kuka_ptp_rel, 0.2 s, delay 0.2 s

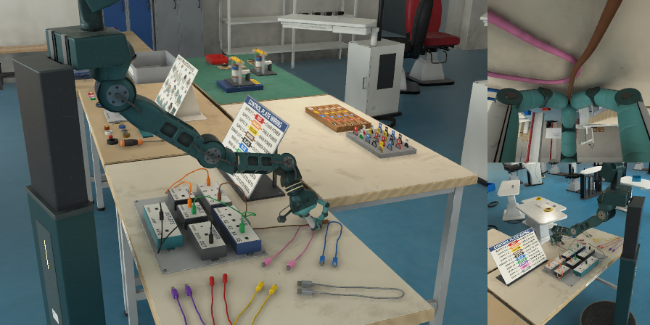R joints 19 45 35 -36 -69 -40, 660 -262 827, 59 -19 -79, 64 70 31, 3, tips 0 -11 136, 10 6 135, -6 3 132. Torso joints 687. Base. Camera -604 -1476 1744, 57 73 -37, 79 -61 0

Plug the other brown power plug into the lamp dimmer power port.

PTP_REL {A1 -0.05, A2 -0.14, A3 0.38, A4 0.05, A5 -0.21, A6 -0.11}
GRIP(0.0)
